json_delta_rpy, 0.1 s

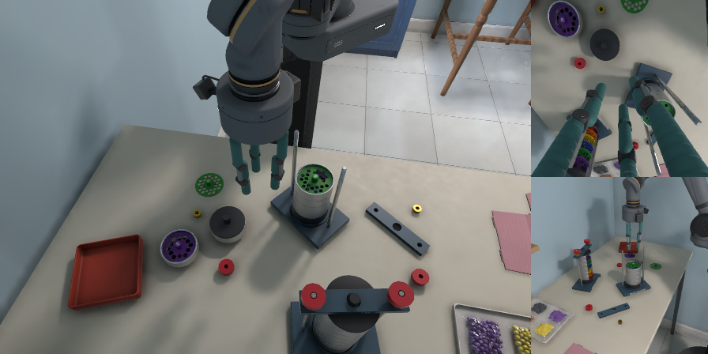R 370 -375 186, 1 -2 -100, -93 36 -1, 43. Base. Camera 668 -539 657, -50 30 -81, 54 84 -2

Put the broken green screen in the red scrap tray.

{"arm": {"position": {"x": 5.8, "y": 21.2, "z": 10.5}, "rotation": {"roll": -0.1, "pitch": -0.1, "yaw": 0.0}, "grip": 0.27}}
